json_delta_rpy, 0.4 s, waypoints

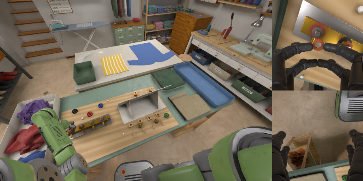R 106 -496 159, 0 0 -100, 0 100 0, 126, tips 18 -74 147, 18 74 147, -18 74 147, -18 -74 147. L 385 440 97, 0 0 -100, 66 -75 0, 17, tips 18 17 131, 18 -16 131, -18 -6 130, -18 6 130. Base. Camera 108 -8 828, 64 -7 -76, -10 -99 0

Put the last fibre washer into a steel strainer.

{"right": {"position": {"x": 0.0, "y": 0.1, "z": 0.0}, "index": {"index_x": 0.0, "index_y": -0.1, "index_z": 0.0}, "middle": {"middle_x": 0.0, "middle_y": -0.1, "middle_z": 0.0}, "ring": {"ring_x": 0.0, "ring_y": 0.1, "ring_z": 0.0}}, "left": {"position": {"x": 6.9, "y": 7.0, "z": -1.9}, "rotation": {"roll": 0.2, "pitch": 0.0, "yaw": 0.0}, "grip": 0.02, "thumb": {"thumb_x": 0.0, "thumb_y": -4.0, "thumb_z": -2.5}, "index": {"index_x": 0.0, "index_y": 5.3, "index_z": -2.5}, "middle": {"middle_x": 0.0, "middle_y": 4.1, "middle_z": -2.1}, "ring": {"ring_x": 0.0, "ring_y": -4.1, "ring_z": -2.0}}, "base": {"forward": 0.2, "left": -0.1, "turn_left": 0.0}}
